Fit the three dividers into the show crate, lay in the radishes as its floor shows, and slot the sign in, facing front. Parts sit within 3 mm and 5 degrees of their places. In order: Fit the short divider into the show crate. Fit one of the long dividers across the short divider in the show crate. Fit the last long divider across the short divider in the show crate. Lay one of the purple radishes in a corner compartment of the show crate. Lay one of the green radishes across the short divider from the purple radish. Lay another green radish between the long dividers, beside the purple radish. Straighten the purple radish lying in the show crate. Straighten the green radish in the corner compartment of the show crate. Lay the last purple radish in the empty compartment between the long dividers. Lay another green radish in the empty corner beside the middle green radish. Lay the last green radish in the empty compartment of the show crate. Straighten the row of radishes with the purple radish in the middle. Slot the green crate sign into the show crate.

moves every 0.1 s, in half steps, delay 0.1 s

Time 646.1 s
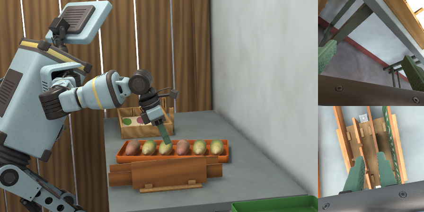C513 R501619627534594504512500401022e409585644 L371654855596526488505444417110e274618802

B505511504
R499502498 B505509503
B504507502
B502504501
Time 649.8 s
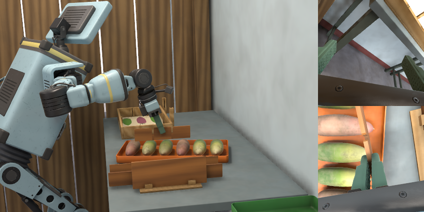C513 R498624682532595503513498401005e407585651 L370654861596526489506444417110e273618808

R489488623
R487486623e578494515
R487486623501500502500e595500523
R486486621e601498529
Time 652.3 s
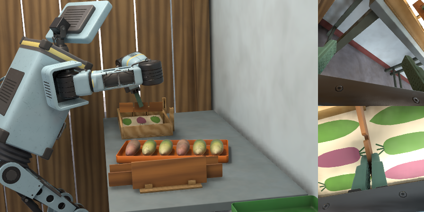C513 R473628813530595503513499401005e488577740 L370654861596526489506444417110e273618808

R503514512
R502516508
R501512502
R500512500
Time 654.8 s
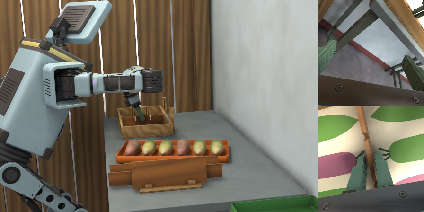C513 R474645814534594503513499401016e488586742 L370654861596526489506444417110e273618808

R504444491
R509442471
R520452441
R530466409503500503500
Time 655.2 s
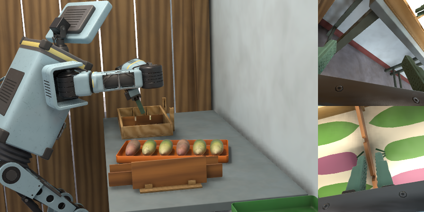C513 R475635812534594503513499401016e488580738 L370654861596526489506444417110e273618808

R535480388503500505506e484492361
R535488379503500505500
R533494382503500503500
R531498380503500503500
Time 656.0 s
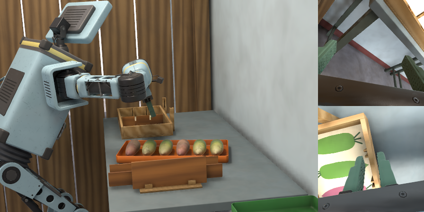C513 R489629761529595507514503401022e469582680 L370654861596526489506444417110e273618808

R518500373486504502500
R516500372486502502500
R514500370486502502500e407514444 Le500500500
R510500371488502501500e407518452
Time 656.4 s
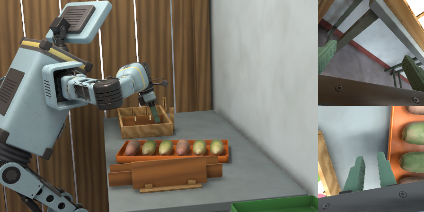C513 R494629733528596498512494401022e448584663 L370654861596526489506444417110e273618808

R506500372492502500500e403518459
R502500373
R500500374
R497500377502500499500e409516483
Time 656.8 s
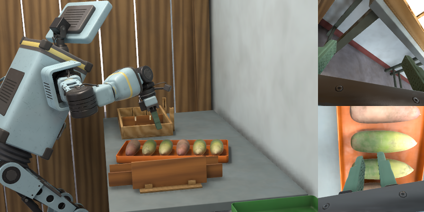C513 R495629704527596491511488401022e426588654 L370654861596526489506444417110e273618808

R495500377506498498500e411522490
R493500378509498496500e416518493
R491502378511498495500e427514498
R488504377509498496500e443518503
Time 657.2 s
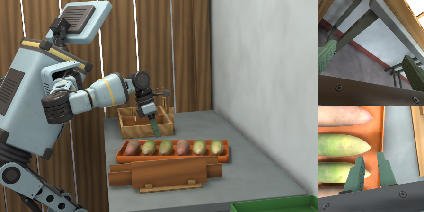C513 R493629676528596496512493401022e406591651 L370654861596526489506444417110e273618808

R488508381507498496500e462518504
R488516391505498497500
R490522414
R494526444500500500500
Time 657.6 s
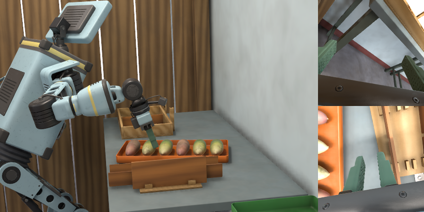C513 R490631650531595503513499401022e397594652 L370654861596526489506444417110e273618808

R497522472
R497510490
hold
hold
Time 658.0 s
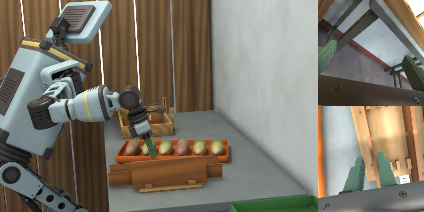C513 R489635642531595504513499401022e396595652 L370654861596526489506444417110e273618808

hold
R502522499e501514502
R499544498
R499548498
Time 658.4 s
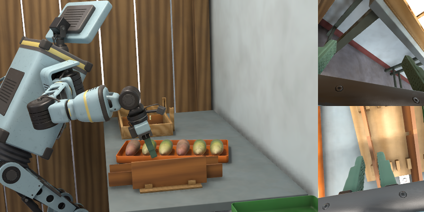C513 R489637642531595503513499401022e396596652 L370654861596526489506444417110e273618808

R500538500499500498500
R501522502
hold
R500500500
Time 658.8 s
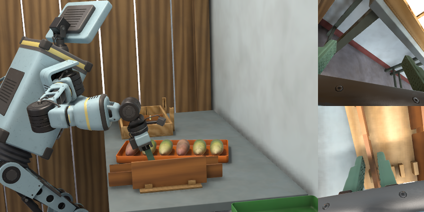C513 R489645642532595503513499401022e395598653 L370654861596526489506444417110e273618808

R500500500500502500478
hold
hold
hold
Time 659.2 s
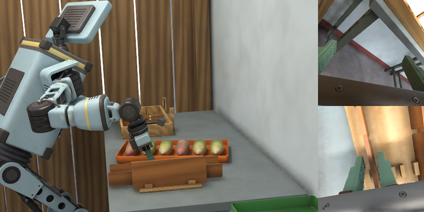C513 R489645642532595503512499401022e395598653 L370654861596526489506444417110e273618808

hold
hold
hold
hold
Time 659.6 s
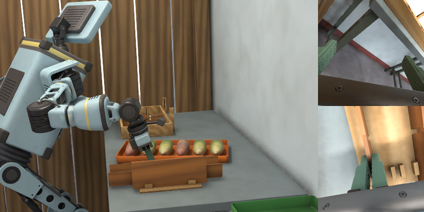C513 R489645642532595503512499401005e395598653 L370654861596526489506444417110e273618808

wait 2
R500474500
R499448502500498500500e508492498
R500438523500492500500
R500440548500488500500
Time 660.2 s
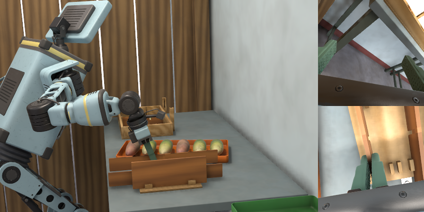C513 R489638643532595503514499401005e395597652 L370654861596526489506444417110e273617808

R498448581501478502500e503488497
R497456608501470502500e514498498
R496466621500466500500
R498472625502466499500
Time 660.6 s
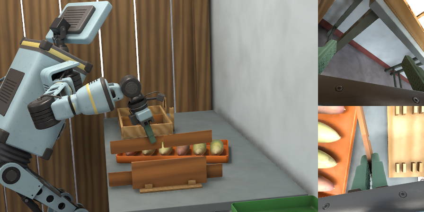C513 R489627662530595509532499405005e397595652 L370654861596526489506444417110e273618808

R496478627502466501500e539494498
R496480627501464502500e549496498
R496480627500464500500e560492501
R497480629500464500500e566490501
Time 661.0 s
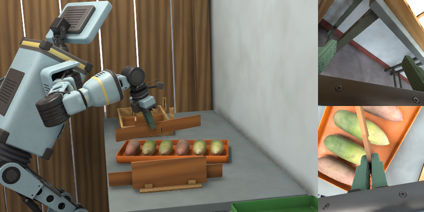C513 R488622690526595516556499417005e404593651 L370654861596526489506444417110e273618808

R496480627502466499500e578486506
R496482625502466501500e588482512
R496482625501464502500e600480519
R496480625500464500500e607476530
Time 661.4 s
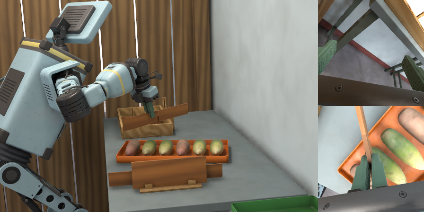C513 R487618719520595523576500435005e421590653 L370654861596526489506444417110e273618808

R496480625500466500500e610476541
R496480625502466499500
R498480625502466499500
R495480623500466500500
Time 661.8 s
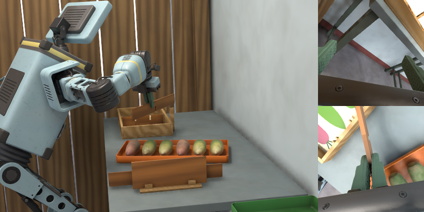C513 R487613747513595527590500457005e446584662 L370654861596526489506444417110e273618808

R496480625500464500500
R496482625500464500500
R496488625500466500500e581474603
R496498625502466499500e568474608
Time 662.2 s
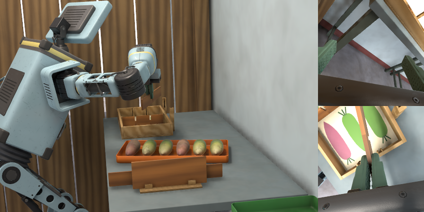C513 R486610775505596529599500483005e469578682 L370654861596526489506444417110e273618808

R495518621502466499500
R496540611500468500500
R498564585500476500500
R498578556502484499500
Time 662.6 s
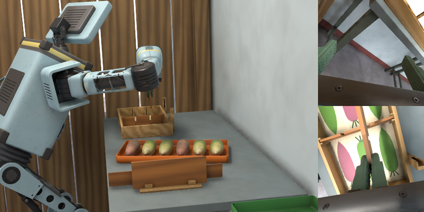C513 R485616801497596529600500508005e483576706 L370654861596526489506444417110e273618808

R499570527502492499500
R500552508
R502526501e500508500
R502508499e499496496
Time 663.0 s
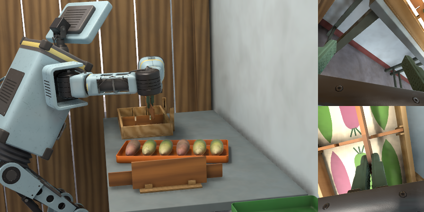C513 R484629806496596529599500513005e485582713 L370654861596526489506444417110e273618808

hold
R499500498
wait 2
R500506500
R502512499
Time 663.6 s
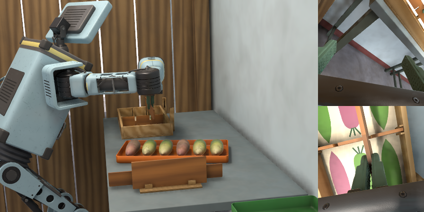C513 R484630806496596529599500513005e485581712 L370654861596526489506444417110e273618808

R502516499
R500512500
R499508504
R498506509502500499500
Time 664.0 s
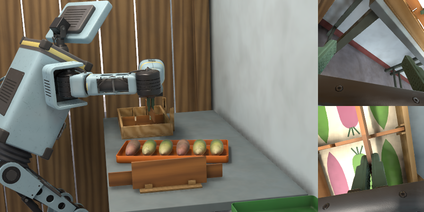C513 R485633806496596529599500513005e485583712 L370654861596526489506444417110e273618808

R498508509
R499514502504500501500
R500524500
R500530500502500499500
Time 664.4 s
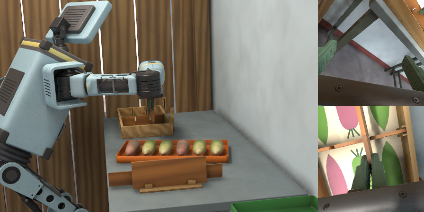C513 R484635807496595531599500513005e485584712 L370654861596526489506444417110e273618808

R500534500502500499500
R499538498
R500532500
R500524500
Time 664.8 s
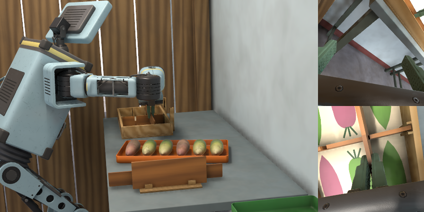C513 R484642807496595532599500513005e485588712 L370654861596526489506444417110e273618808

R500512500
hold
hold
R500502500500500500511
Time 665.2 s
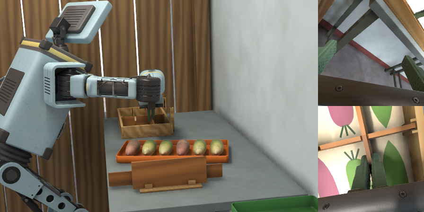C513 R484645807496595532599500513005e485589712 L370654861596526489506444417110e273618808

hold
hold
hold
R500486500
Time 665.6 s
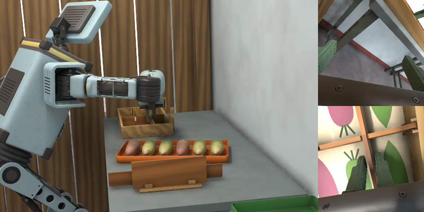C513 R484646807496595532599500513016e485589712 L370654861596526489506444417110e273618808

R500460500
R501442487500502500500e497470488
R501438465500508500500e489468468
R503448433499518498500e477474438
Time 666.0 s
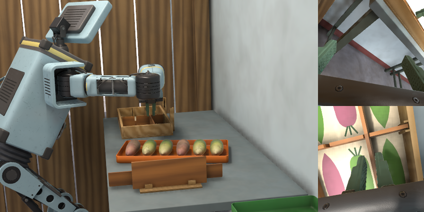C513 R485636805497595532599500511016e485586710 L370654861596526489506444417110e273618808

R506462397497526497500
R506474374495530495506
R507482368494534493500
R509490367489534490500
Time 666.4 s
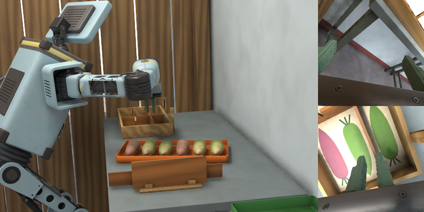C513 R486628782506595529600496491022e476582691 L370654861596526489506444417110e273618808

R508492366487534489500
R508494364487536491500
R507494362486536493500
R506496364486534495500e406510432
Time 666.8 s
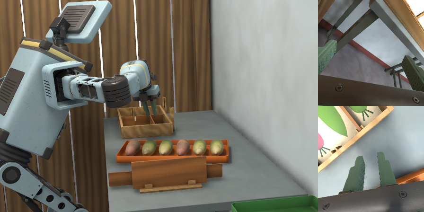C513 R487626752520596518593487465022e458583670 L370654861596526489506444417110e273618808

R506496364486534495500e402516441
R506494364489534497500e398518450
R504492365494534500500e397516461
R504494365496534501500e399516469
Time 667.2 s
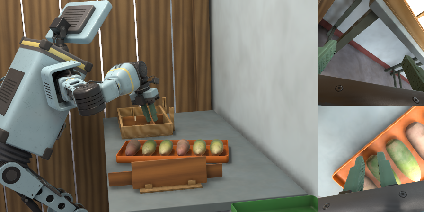C513 R488625721525597504581481444022e435586657 L370654861596526489506444417110e273618808

R504494367501532502500e406514479
R503494369504532501500e412512486
R503494369508532500500e424516493
R505494370510532499500e439516497
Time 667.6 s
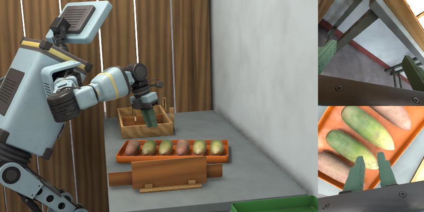C513 R488623691524597500564484425022e414589652 L370654861596526489506444417110e273618808

R505494370512530499500e452510498
R505494370514530498500e461506500
R503492371514532496500e473506501
R506494372513532495500e488508501
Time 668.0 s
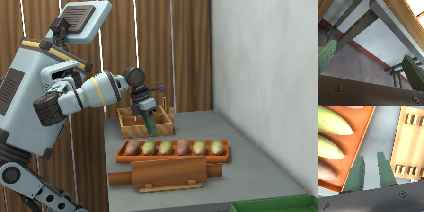C513 R489622663525597504545492411022e402592651 L370654861596526489506444417110e273618808

R507496370511532495500e500502500
R506502374507530496500e512498499
R506508383506528498500e520496499
R506516403502524499500e518496499
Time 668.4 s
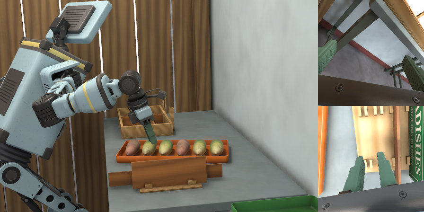C513 R489622634529595506522499403022e401593651 L370654861596526489506444417110e273618808

R504522437499516498500e513502501
R504520468498508499500
R503510489
hold
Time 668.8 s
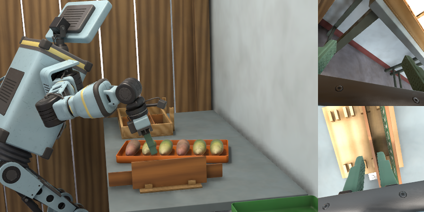C513 R490626622530595503512500401022e404593651 L370654861596526489506444417110e273617808

hold
R502500501500500500500
hold
R501512502
R500536500
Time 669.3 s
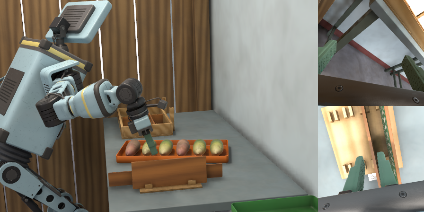C513 R490626622530595503512499401022e404593651 L370654861596526489506444417110e273617808

R500558500
R500570500e493528504
R500566500
R500552500
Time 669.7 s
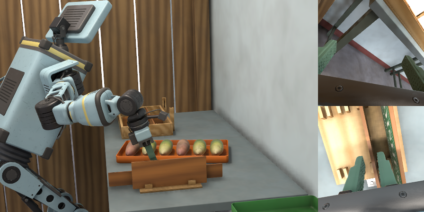C513 R490637622530595503512499401022e403596652 L370654861596526489506444417110e273617808

R500534500
hold
hold
R500500500500500500478
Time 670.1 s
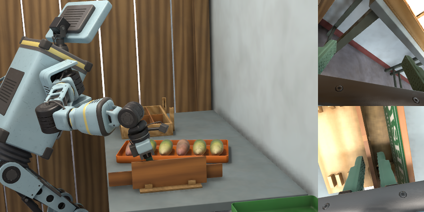C513 R490645622530595503512499401022e402599652 L370654861596526489506444417110e273617808

hold
hold
hold
hold
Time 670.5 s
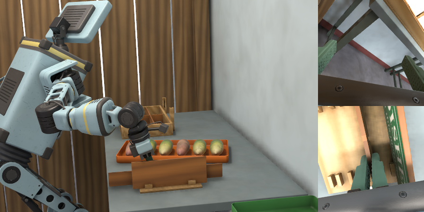C513 R490645622530595503512499401005e402599652 L370654861596526489506444417110e273617808

hold
R500472500
R499446504
R498436525500494500500e496488499
R495440551500488500500
